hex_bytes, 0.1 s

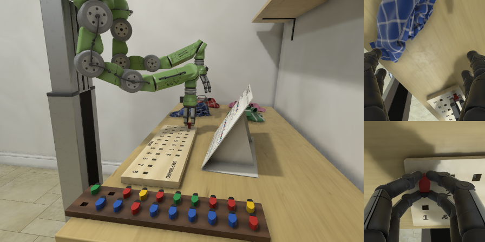R 45 322 1132, 0 100 0, -17 0 -99, 3, tips 19 -9 146, 18 10 146, -18 11 146, -18 -11 146. L 107 191 1433, 0 100 0, 73 0 -68, 126, tips 18 74 147, 18 -74 147, -18 -74 147, -18 74 147. Base. Camera 379, 0 27 96, 100 -1 0

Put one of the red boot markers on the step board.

7F7805818800800800FFF800800800800800800800800800800800800800800800800800800000800800800800800800800800800800800800800800800
